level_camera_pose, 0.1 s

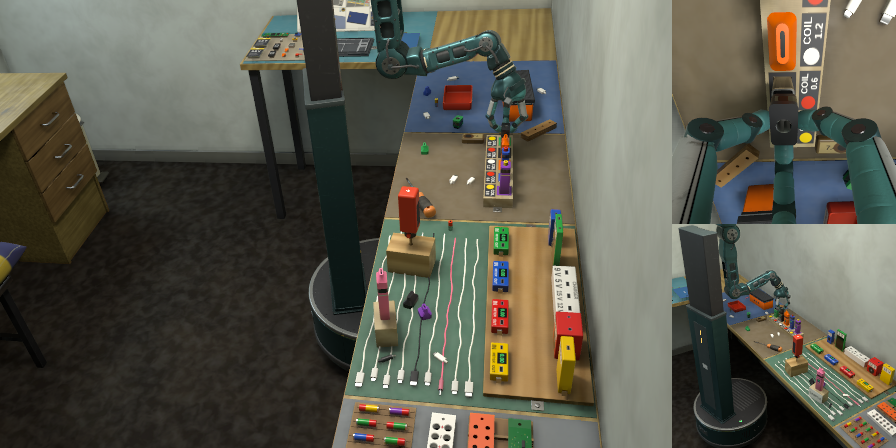R 377 1033 1731, -2 100 -2, -75 0 67, 22, tips 0 -20 152, 18 10 151, -15 8 152. Base. Camera 1148, -6 61 79, 99 10 0
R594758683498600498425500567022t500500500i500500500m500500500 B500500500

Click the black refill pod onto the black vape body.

R594761683498600498425500567007t500510496i488490493m507496497
